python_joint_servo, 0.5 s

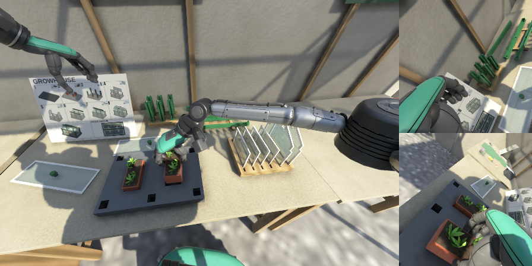R joints 94 16 -95 94 106 -52 -34, 390 139 101, -1 0 -100, -24 97 0, 49, tips 15 14 124, 21 78 126, 4 78 125, -12 78 122, -28 74 109. L joints 77 76 -40 88 91 -83 -11, 519 443 310, 0 0 -100, -94 34 0, 64, tips 15 -7 125, 21 -86 125, 4 -86 125, -13 -87 122, -28 -89 109. Torso joints 237. Base. Head 7 37. Camera 144 11 492, 71 9 -70, 12 -99 -1
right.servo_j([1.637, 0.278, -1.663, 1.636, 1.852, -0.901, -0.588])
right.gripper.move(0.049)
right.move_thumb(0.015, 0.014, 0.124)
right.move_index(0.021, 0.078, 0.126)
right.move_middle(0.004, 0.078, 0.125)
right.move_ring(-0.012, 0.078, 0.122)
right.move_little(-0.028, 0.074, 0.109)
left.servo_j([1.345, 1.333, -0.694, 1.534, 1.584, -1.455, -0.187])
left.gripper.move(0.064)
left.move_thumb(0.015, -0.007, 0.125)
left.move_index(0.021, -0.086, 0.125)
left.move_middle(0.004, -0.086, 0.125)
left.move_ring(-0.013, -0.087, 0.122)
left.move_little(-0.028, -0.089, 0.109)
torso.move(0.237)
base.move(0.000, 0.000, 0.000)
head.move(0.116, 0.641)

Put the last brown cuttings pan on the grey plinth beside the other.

right.servo_j([1.623, 0.247, -1.670, 1.616, 1.832, -0.882, -0.577])
right.gripper.move(0.034)
right.move_thumb(0.017, 0.036, 0.120)
right.move_index(0.020, 0.066, 0.124)
right.move_middle(0.004, 0.070, 0.124)
right.move_ring(-0.012, 0.074, 0.121)
left.servo_j([1.345, 1.334, -0.693, 1.534, 1.585, -1.455, -0.188])
left.gripper.move(0.065)
left.move_thumb(0.015, -0.006, 0.125)
